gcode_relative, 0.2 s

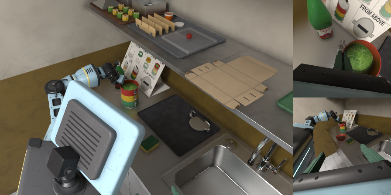R 360 -64 319, 2 95 -32, 100 -1 3, 110. L 356 795 143, 37 45 -82, 78 -63 1, 3. Base. Camera 249 -407 1037, 17 74 -65, 98 -22 0

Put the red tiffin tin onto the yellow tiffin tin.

T2 G91 G1 X0.0 Y0.1 Z-0.4 A-0.2 B0.0 C0.0 S21.6
